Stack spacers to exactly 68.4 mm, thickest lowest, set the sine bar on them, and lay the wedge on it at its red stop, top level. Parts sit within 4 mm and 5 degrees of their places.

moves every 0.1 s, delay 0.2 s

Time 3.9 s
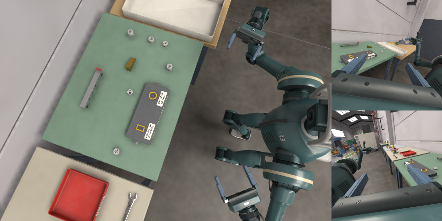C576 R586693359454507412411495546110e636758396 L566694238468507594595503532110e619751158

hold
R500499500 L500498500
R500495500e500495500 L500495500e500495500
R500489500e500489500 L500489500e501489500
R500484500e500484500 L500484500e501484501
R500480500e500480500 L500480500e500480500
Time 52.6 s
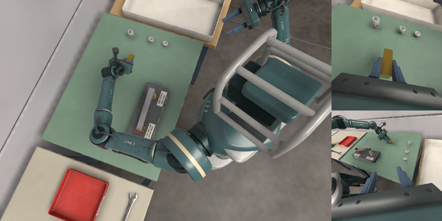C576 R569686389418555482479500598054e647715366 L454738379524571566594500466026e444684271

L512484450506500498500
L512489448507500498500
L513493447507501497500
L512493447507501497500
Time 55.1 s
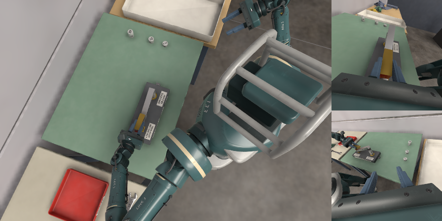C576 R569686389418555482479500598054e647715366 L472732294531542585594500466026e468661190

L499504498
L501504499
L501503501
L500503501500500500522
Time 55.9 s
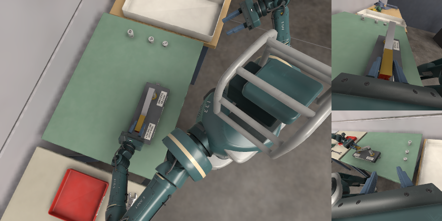C576 R569686389418555482479500598054e647715366 L472735293531541586594500466037e467662191

hold
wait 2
L499493498
L498485495
L500477491
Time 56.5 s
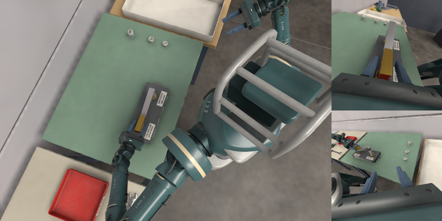C576 R569686389418555482479500598054e647715366 L472735293531541586594500466048e467662191

L503471486
L507467479
L511464473
L515465469
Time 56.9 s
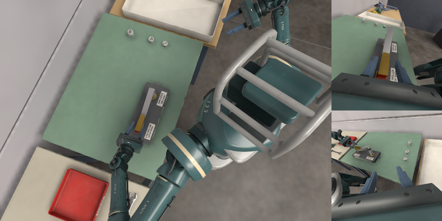C576 R569686389418555482479500598054e647715366 L472726289531541586594500466048e474657186

L516467468
L515472472
L514478477
L512484484
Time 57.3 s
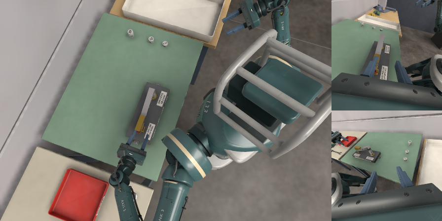C576 R569686389418555482479500598054e647715366 L478711276531542586594501466048e495644179

L511488491
L507494496
L502498499
hold
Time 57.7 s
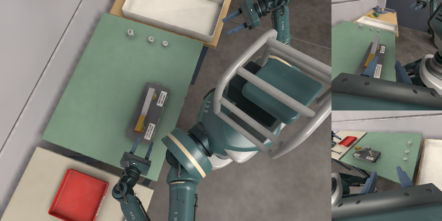C576 R569686389418555482479500598054e647715366 L483703268531541586594501466048e510637178

hold
hold
hold
hold
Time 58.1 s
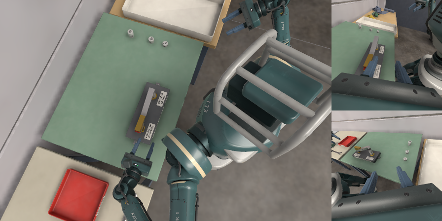C576 R569686389418555482479500598054e647715366 L484703268531541586594501466048e510636179

hold
hold
hold
hold
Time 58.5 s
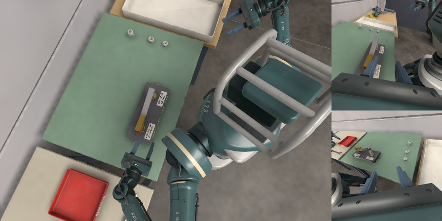C576 R569686389418555482479500598054e647715366 L484703268531541586594501466048e510637179

hold
hold
hold
hold
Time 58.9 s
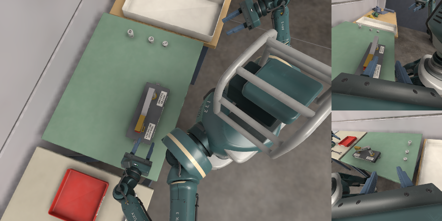C576 R569686389418555482479500598054e647715366 L484703268531541586594501466048e510637179

done
